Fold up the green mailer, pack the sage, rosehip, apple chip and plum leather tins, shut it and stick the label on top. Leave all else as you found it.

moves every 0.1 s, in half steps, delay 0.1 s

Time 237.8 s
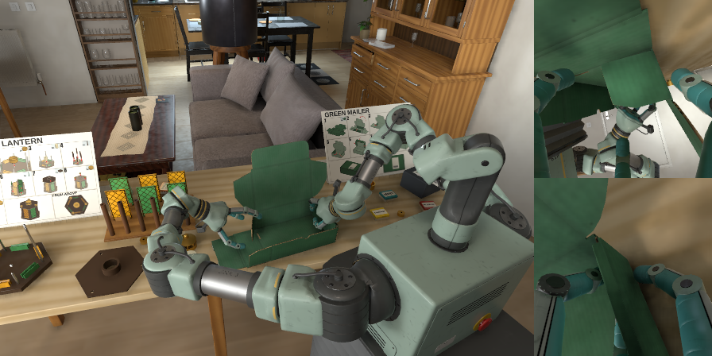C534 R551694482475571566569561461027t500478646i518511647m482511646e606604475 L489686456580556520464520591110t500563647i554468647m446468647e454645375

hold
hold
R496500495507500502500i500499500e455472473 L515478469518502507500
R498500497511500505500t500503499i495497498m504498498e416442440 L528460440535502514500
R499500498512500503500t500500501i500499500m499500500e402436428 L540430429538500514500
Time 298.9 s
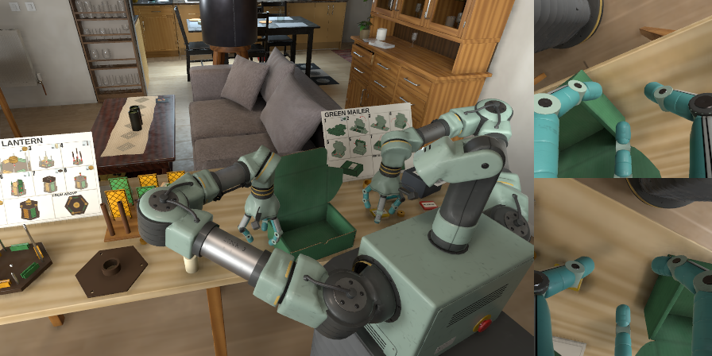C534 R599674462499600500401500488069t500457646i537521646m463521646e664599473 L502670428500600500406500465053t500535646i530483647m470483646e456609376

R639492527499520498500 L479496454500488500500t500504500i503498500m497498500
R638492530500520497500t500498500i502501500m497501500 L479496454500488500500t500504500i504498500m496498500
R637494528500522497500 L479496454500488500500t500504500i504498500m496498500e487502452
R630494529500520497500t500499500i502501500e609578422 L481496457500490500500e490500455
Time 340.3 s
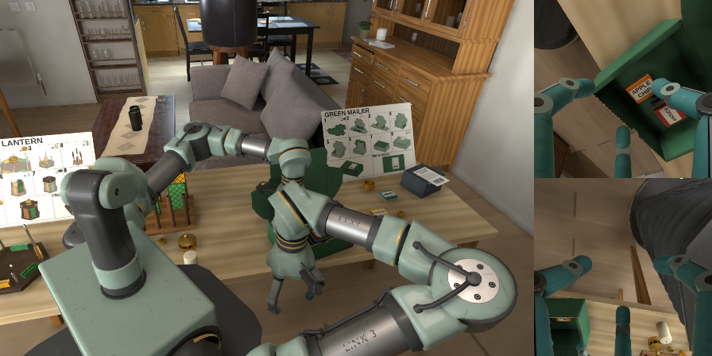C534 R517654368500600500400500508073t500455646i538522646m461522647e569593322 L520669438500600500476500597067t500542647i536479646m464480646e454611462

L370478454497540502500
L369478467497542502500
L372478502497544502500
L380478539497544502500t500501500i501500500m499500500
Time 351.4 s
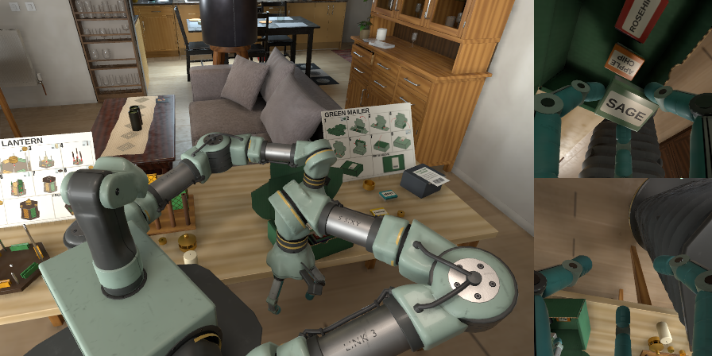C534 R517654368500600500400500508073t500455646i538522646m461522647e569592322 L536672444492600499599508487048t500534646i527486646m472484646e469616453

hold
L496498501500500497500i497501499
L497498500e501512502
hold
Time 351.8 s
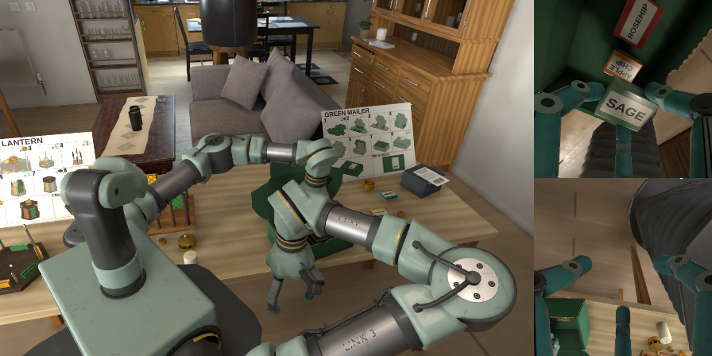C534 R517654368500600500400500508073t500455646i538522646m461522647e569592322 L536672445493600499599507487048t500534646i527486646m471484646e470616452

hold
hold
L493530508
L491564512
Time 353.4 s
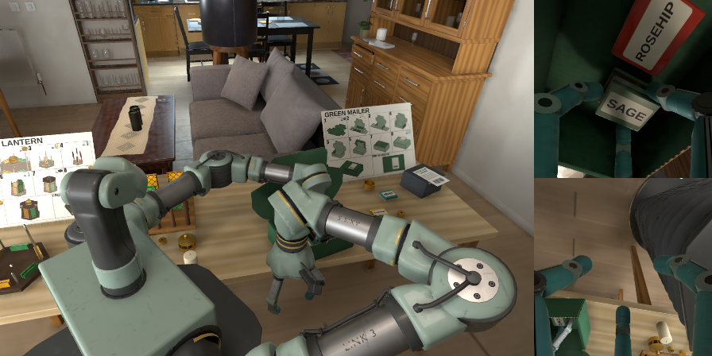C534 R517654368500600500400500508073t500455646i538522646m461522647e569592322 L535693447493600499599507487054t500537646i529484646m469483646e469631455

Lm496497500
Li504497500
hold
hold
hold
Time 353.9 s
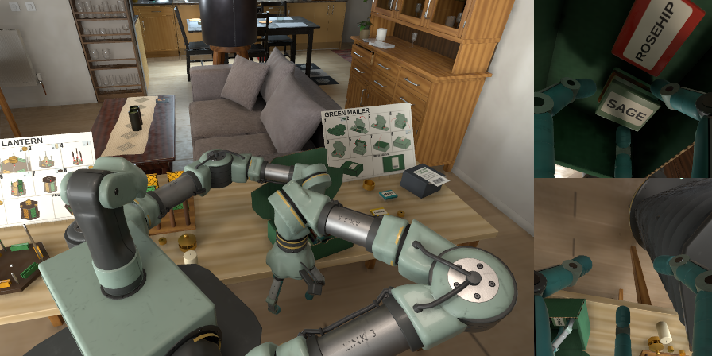C534 R517654368500600500400500508073t500455646i538522646m461522647e569592322 L535693447493600499599507487065t500541646i535480646m464480646e469631455

hold
hold
L496498501
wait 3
R512492499504470499500m501500500 L498456497499502498500
R526486498506440498500t500504500i495497499m505497499 L497412492498504494500
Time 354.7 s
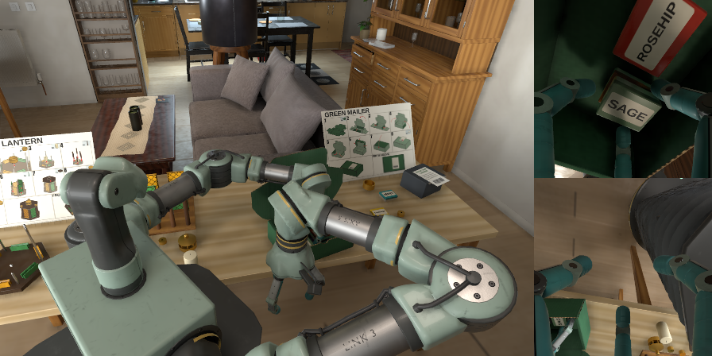C534 R517654368500600500400500508073t500455646i538522646m461522647e569592322 L535693447493600499599507487065t500541646i535480646m464480646e469631455

R538482497509416498500t500503500i497498500m503498500 L491376482497506492500t500497500i496502500m505502500
R538482494509410498500i497498500m503498500 L481374467496506491500i498501500m503501500e477438509
R539482496510410497500t500506499i493496499m507496499 L456390458494506492500i497501500m503502500
R540480498510410497500t500504500i497498500m504498500 L431408454494506492500t500494499i493504499m507504499
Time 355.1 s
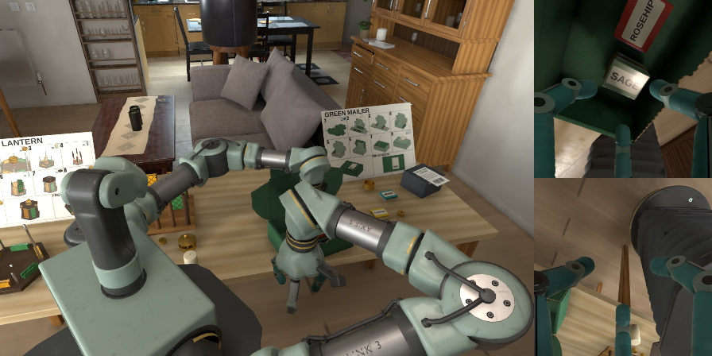C534 R523652368500600504405501468066t500458646i535520646m465520646e571593315 L534676445497600498599503484061t500539646i533481646m467481646e466621456

R539480499510408497500t500504501 L406428457494506492500t500499500i499500500m501501500
R539480499510408497500t500501500i498499500m503499500 L390440459494506492500t500496499i495503499m505503499
R539482499510408497500t500502501i498499501m502499501 L383448462495506494500t500500501i500500501m501500500
R540482498510408497500t500502500i498499500m502498500 L380450464495506494500t500496500i495503500m505503499
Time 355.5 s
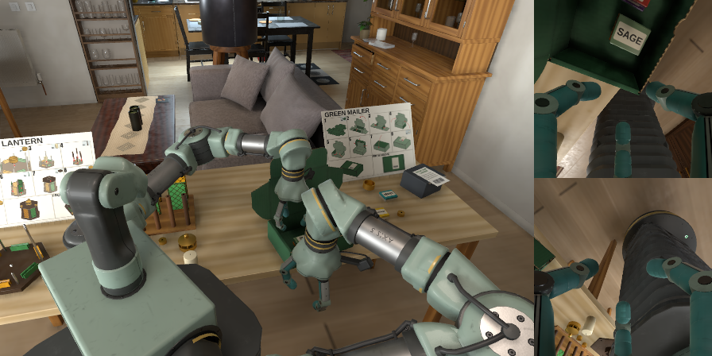C534 R531649368496599510440506420056t500463646i531518646m470518646e573595303 L518662437503600495598496480051t500535646i529483645m471483646e450615465

R540482498508408497500t500506499i494497499m506496499 L378452475495506494500t500501501i501500501m500500501
R540480498508408497500t500505500i496498500m503498500 L376454489492506493500t500496499i496502499m504503499
R540480498510410497500t500500501i500500501m500500501e499504471 L375458505492504493500t500498500i500500501m499500501
R539482499510414497500t500503499i497498499m504498499 L373460516492504493500t500497499i496502499m503502499
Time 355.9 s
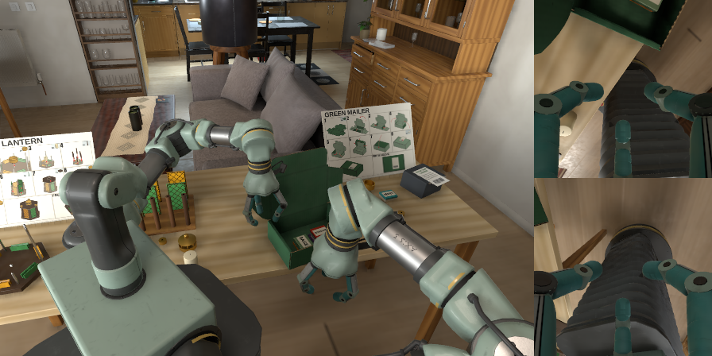C534 R537646367492599512484510402046t500468646i527516646m474515646e573597299 L501655433507600493597492477048t500534646i528484646m473485646e437614469

R526486498509438498500t500502500i499499500m501500500 L372462522495506494500t500499501i500500501m500500501
R512492499t500504499i496498499m504498499 L379464521495506494500t500499500i498501500m502501500
Rt500506499i493496498m507496498 L416474514t500495499i494503498m506503498
Rt500500501i501501501m499501501 L456486505t500499500i500499500m499499500
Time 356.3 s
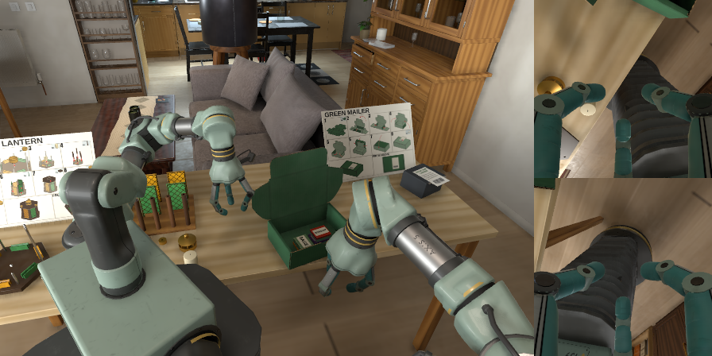C534 R542644367488598513523515404042t500470646i525515646m475515646e573598295 L480648436511599489596486474044t500531646i526485646m475486646e414613472

Rt500498501 Li502499501
L499498498t500502501
Rm498501500 Lm498499501
hold
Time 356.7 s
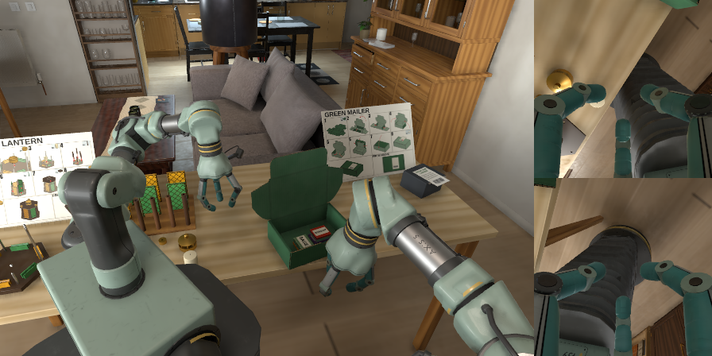C534 R542644367488598513524515404043t500470647i526515647m475515647e573598295 L474647437512599488595485474043t500530646i525485647m474485646e408613472

B501497504
B502491510
B504483518
R504500495500500500500 B505476526
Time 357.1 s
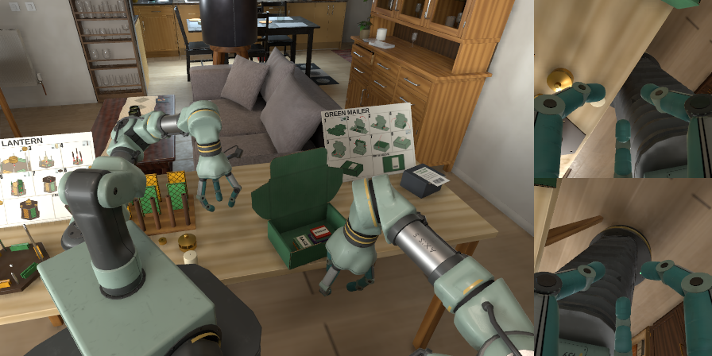C534 R542644368488598513525515404044t500470647i526515647m474515646e575598296 L473647437512599488596485475044t500530646i526485647m473485647e408613471

R505500494 B507469534
B509462541
R500498497 B511456548
B513451554
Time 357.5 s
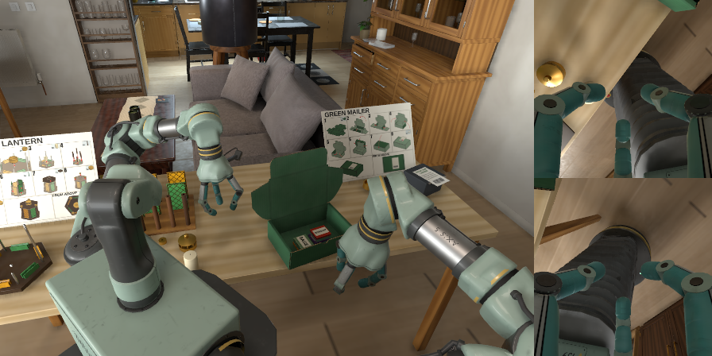C534 R550644370487598511533515407044t500470647i526515647m474515646e588598301 L475647433513599489598486484044t500530646i526485647m473485647e406613460

B515446560
B516441565
B517437570
B519434574
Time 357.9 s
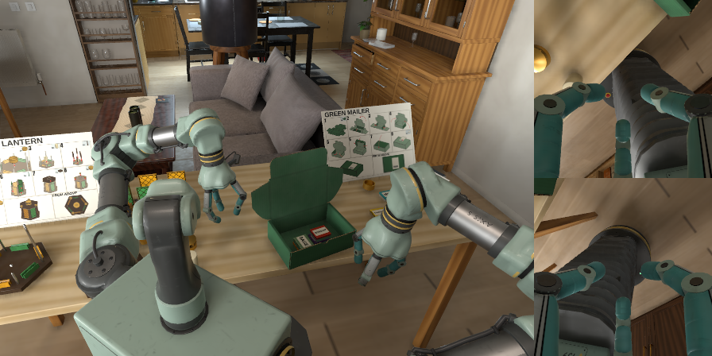C534 R562644377485599509548515414044t500470647i526515647m474515646e612598315 L478647426515599492599485500044t500530646i526485647m473485647e406613442

B520431577
B521428580
B521426582
B521426583
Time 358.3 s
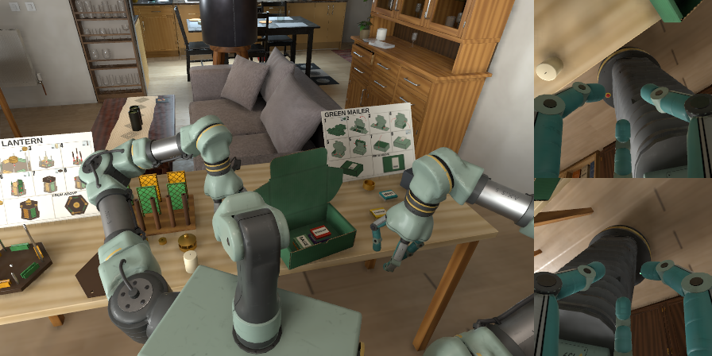C534 R577644388484598506566515426044t500470647i526515647m474515646e638598338 L484647418516599495597486521044t500530646i526485647m473485647e410613418

B521426583
B522426582
B521427581
B521429579
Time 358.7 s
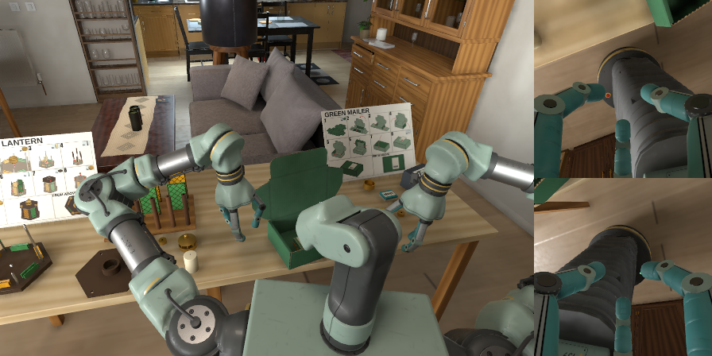C534 R589644403483598502581515443044t500470647i526515647m474515646e660598369 L492647410517599499589486543044t500530646i526485647m473485647e420613393

B520431577
B519434573
L499498498 B517438569
B515442564
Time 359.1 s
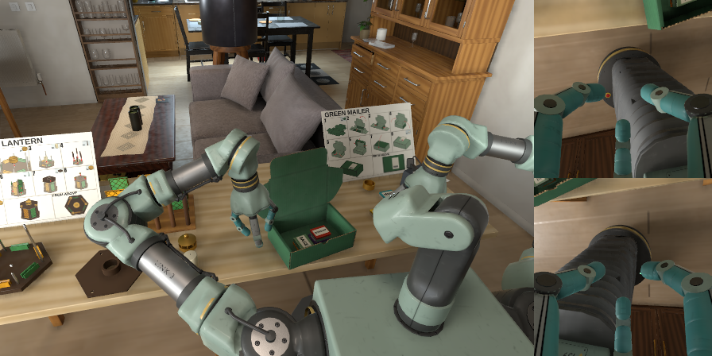C534 R598644420483598498591515462044t500470647i526515647m474515646e674598402 L501647406516599502577486562044t500530646i526485647m473485647e434613373

B514447559
B512452552
B511458546
B509464539
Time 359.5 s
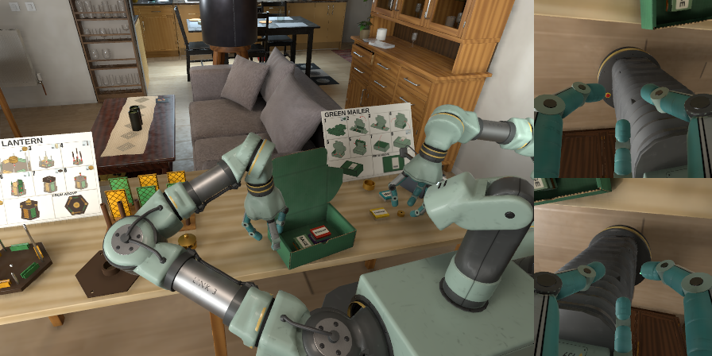C534 R602644433483598495596515479044t500470647i526515647m474515646e680598429 L509646403516599505566486574044t500530646i526485647m473485647e448613359

B507471532
B505478524
B503485517
B502492509
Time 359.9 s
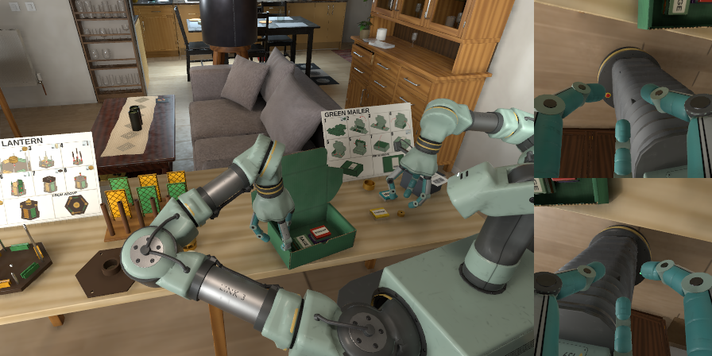C534 R603644442484598493598515488044t500470647i526515647m474515646e681598445 L513647403515599506558486580044t500530646i526485647m473485647e457613353

hold
hold
hold
hold
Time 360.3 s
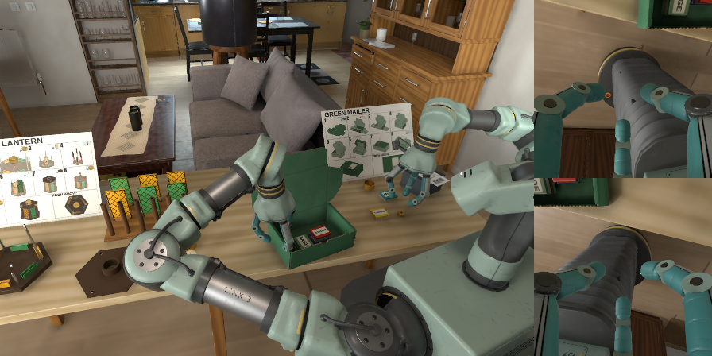C534 R602644443484598493598515490044t500470647i526515647m474515646e681598447 L513647403515599507557486581044t500530646i526485647m473485647e458613352

hold
B501500500
B507502501
B515504503
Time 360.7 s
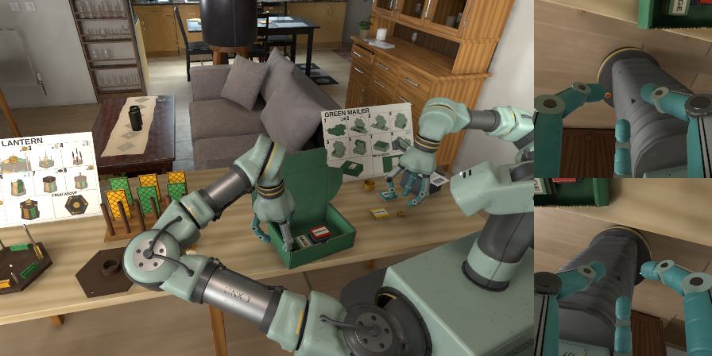C534 R602644443484598493598515489044t500470647i526515647m474515646e681598447 L513647403515599507557486581044t500530646i526485647m473485647e458613352

B518505504
hold
hold
hold
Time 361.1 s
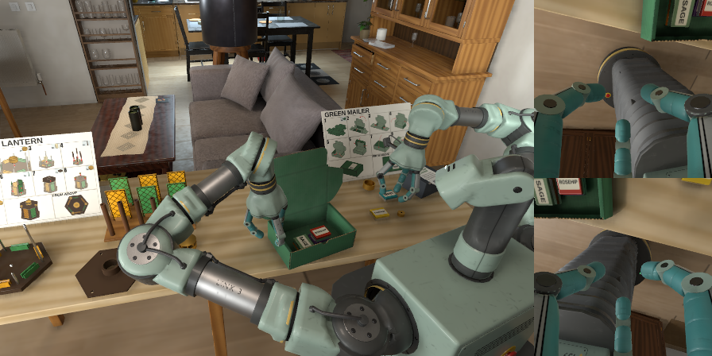C534 R597645448485598492598515490044t500470647i526515647m474515646e676598452 L508647408515599506556486581044t500530646i526485647m473485647e455613356

hold
hold
hold
hold
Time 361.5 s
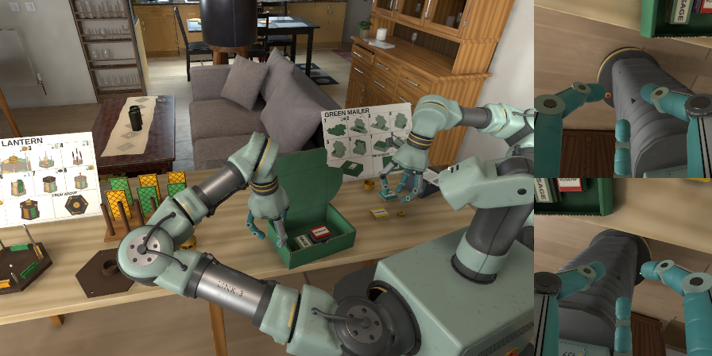C534 R599644446484598493598516490044t500470647i526515647m474515646e677598452 L510646405515599507556485581044t500530646i526485647m473485647e455613355

hold
hold
hold
hold
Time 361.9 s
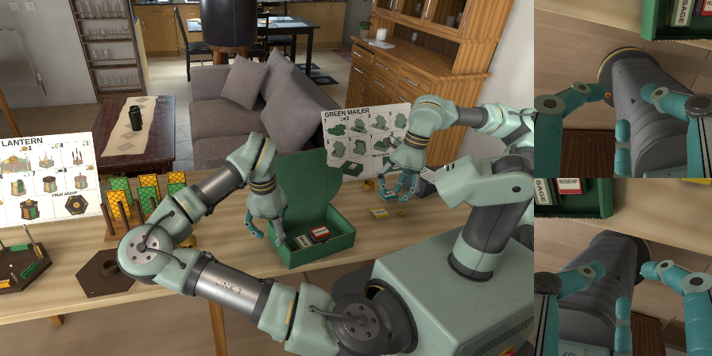C534 R598644447484598493598515490044t500470647i526515647m474515646e676598452 L509647406515599507556486581044t500530646i526485647m473485647e455613356

hold
hold
R480496537497500502500 L485494541499500496500m501501500
R458492575491500504500t500501500i499499500 L472488580498500491500i499501500
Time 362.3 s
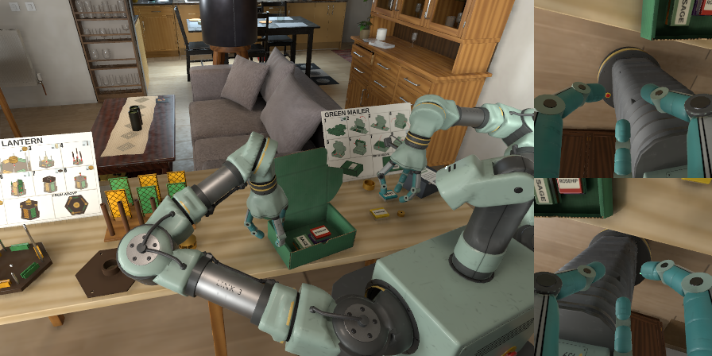C534 R598644447484598493598515490044t500470647i526515647m474515646e676598452 L509647406515599507556486581044t500530646i526485647m473485647e455613355

R443490609488500507500m501499500 L459484617498500487500t500496499i494503498m505503498
R437490618488502507500 L456484626498500487500t500499500i499500500m501500500
R439490617489502505500t500504499i495497499m505497499 L453484626498500487500t500497499i496502499m504502499
R440488614490502507500t500501500i499500500m500500501 L455482622499498486500t500501501i501500501m499499501
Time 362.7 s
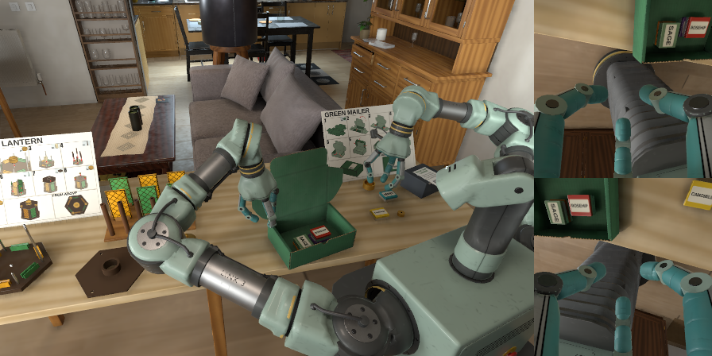C534 R590643462481597486598517489042t500471647i525515647m475515646e669598456 L504645423522598505555484582038t500528646i523487646m476487646e458612363

R441488613490500507500m500500501 L457482621499498486500t500497499i496502499m503502499
R441488613490500507500t500500501i499500500m501500500 L459482620499498486500t500501501i501499501m499499501
R444490603490500507500i501500500m501500500 L462484610499500488500t500500501
R449492592492502506500 L464486600500500490500t500501501m499499501
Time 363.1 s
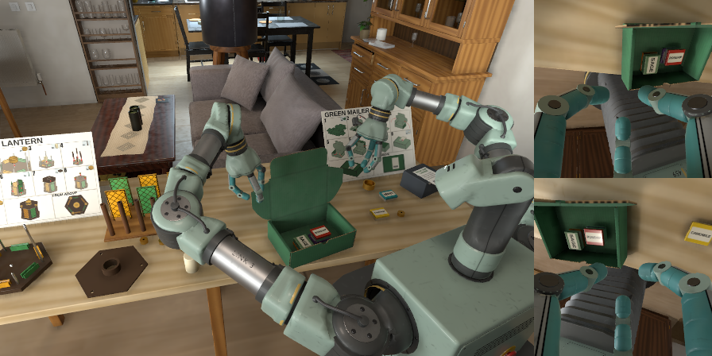C534 R578641484477595479597520487038t500473647i523514646m476514647e648598460 L496642446531595503553480582036t500527646i522487646m477487646e468608380

R458492578494502505500 L470488584500500493500
R468492558495502504500 L479488563501500494500i501500500
R480492537 L487490539
Ri499500500 L494492519
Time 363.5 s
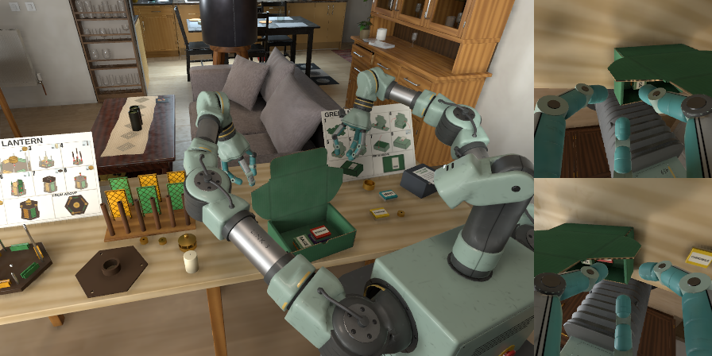C534 R571640497475593475596522485039t500473647i524514647m477514647e634599461 L491641460536593502552478582038t500528647i523486647m476486647e477605391

R497496502
hold
hold
hold
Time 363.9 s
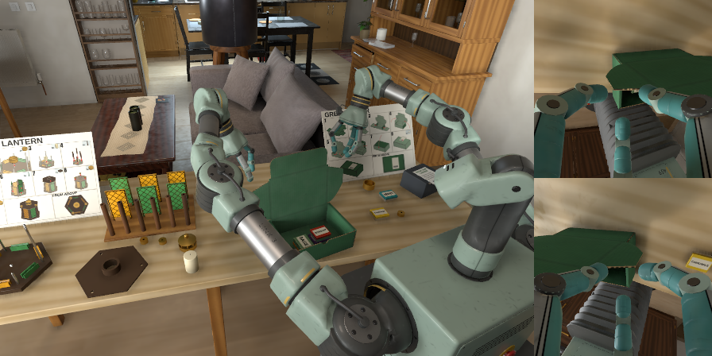C534 R570640499474593474596522485038t500473647i523514646m477514647e629599461 L490640463536593502552478582039t500528647i524486647m476486647e481604394

hold
hold
R502500493 L505500494
hold
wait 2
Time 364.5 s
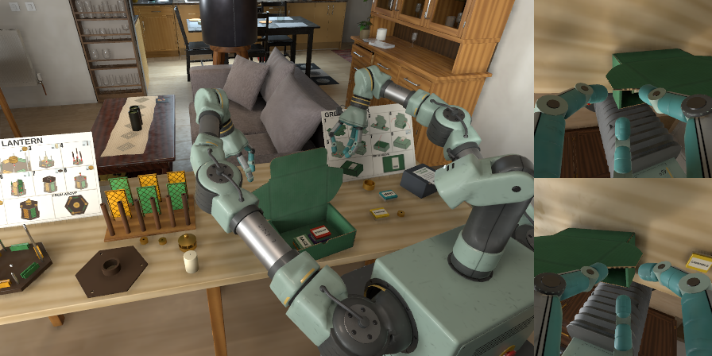C534 R570640499474593475596522485038t500473647i523514646m477514647e630599461 L490640463536593503552478582039t500528647i524486647m476486647e481604394

R496526488498498501500t500502500i498499500m501499500 L516528495499498498500t500497500i498501500m502501500
R491554477t500504499i496498499m504497499 L528554494t500496499i495503499m504503499
R488572469i498498500m503498500 L535572494t500496500i497502500m503502500
R487568472t500504499i497498499m504497499 L534566495t500496499i496502499m504503499
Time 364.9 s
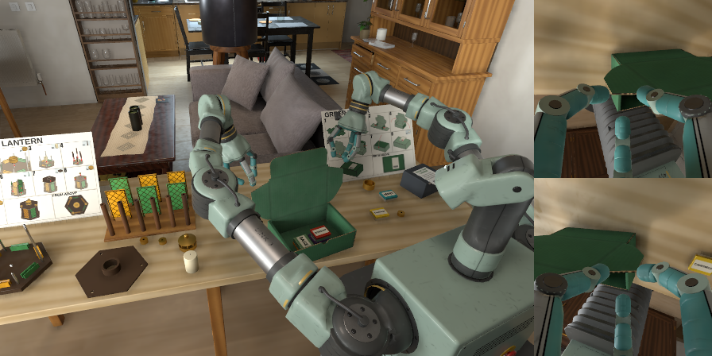C534 R569646497474593474596522486033t500476647i521513646m479512647e631601462 L493646462536593502551478583033t500525647i521488647m479488646e479607393

R489556475t500507498i492495497m508495497 L531556495t500492497i491505496m509505496
R491546477t500504500i497498500m504498500 L527546493t500495500i496502500m504502500
R495528484t500503501i498499501m503499501 L517530493i498501501
Rt500502501i499500502m501499501 Lt500499502i500500502m500500502
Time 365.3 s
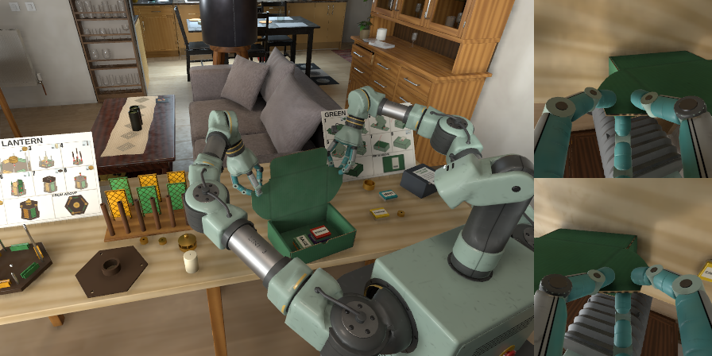C534 R566656494474593474596523486021t500481646i517509645m484509646e636607464 L497656462537593502551478583019t500518646i515491645m485491645e475614391

Rt500504501i498499501m503498501 L503502498t500496501i497502501m502502501
R500498497t500505500i496498500m504498500 Lt500495500i496502500m503502500
Rt500505500i496497500m504498500 Lt500494500i496503500m504502500
Rt500505500i496497500m505497500 Lt500494500i495503500m504502500
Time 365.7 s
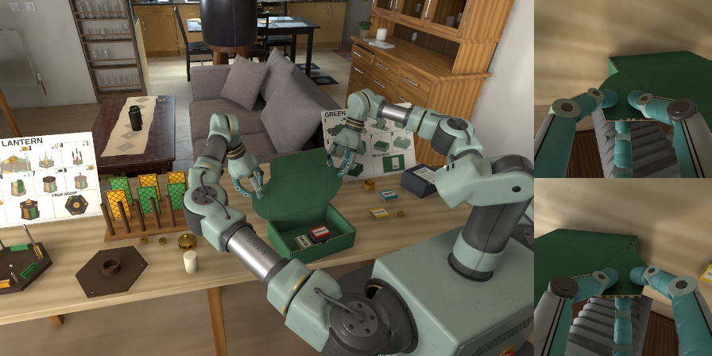C534 R566657493474593474596523486013t500487647i514508647m488507647e637608464 L498657462537593502551478583012t500513647i512493647m487492646e474616391

Rt500505500i496498500m504497500 Lt500495500m504502500
Rt500505500i496498500m504497500 Lt500494500i495503500m504502500
Rt500501500i495498500m500500499 Lt500494500i495503500m504503500
Ri495497500m500500499 Li495503500m500500499
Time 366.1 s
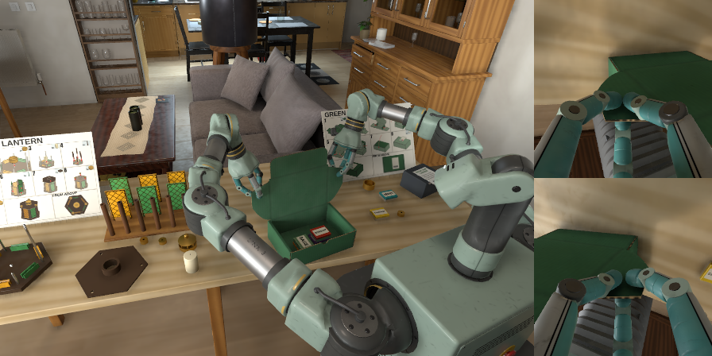C534 R566657493474593474596523486006t500490647i510506647m490506648e636608464 L498657462537593502551478583004t500508648i508495647m489494647e474616391

Ri495497500 Lt500495497i495503497m506503497
Rt500503499i497499499m503498499 Lt500491494i489506492m512507493
Rt500508496i492496494m510495495 Lt500486491i484509488m518511489
Rt500512494i487493490m515491491 Lt500487492m517510489
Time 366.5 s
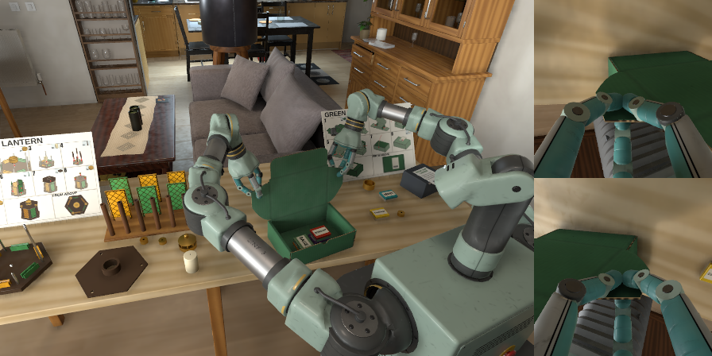C534 R566657493474593474596523486003t500491647i507504647m489506647e636609464 L498657462537593502551478583001t500506647i506496647m490494647e474616391

Rt500513493i484491489m517490489 Lt500487492i484509489m517510489
Ri485492490 Lt500491495i489506493m512507493
hold
R504496495500504500500 L502498496500496500500
R507496485502528496500 L508496487500474503500
R508494474502554493500 L515494477498448507500e469526468
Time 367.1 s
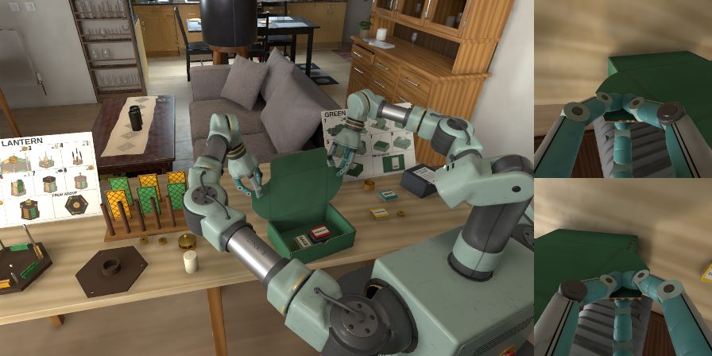C534 R566657493474593474596523484000t500493646i506503646m491505646e637609464 L498657462537593503550478584000t500506647i506497646m491494646e474616391

R508492464503572490500 L522492469494428509500
R508490460505580489500 L526492468494420509500
R503490460505580489500 L530492473494418509500t500489494i486507491m512510492
R496492461506582491500i484492489m514488490 L532494479495418511500t500488494i484508490m513512491
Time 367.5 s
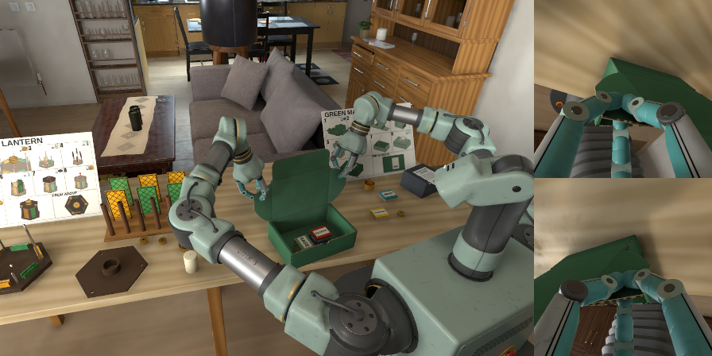C534 R568656489472595488583518447000t500494646i507503646m492507646e646608464 L500656458528595514514482597000t500506646i508497647m492492646e468620385

R490494463506582491500i483493489m513488491 L535494484495418511500t500487493i482508488m514513490
R484494462505582489500m512487491 L538494487495418511500
R481494464503582490500 L540494490494418509500m513513491
R480494465503582490500 L541494495494420509500i483509489m514513490
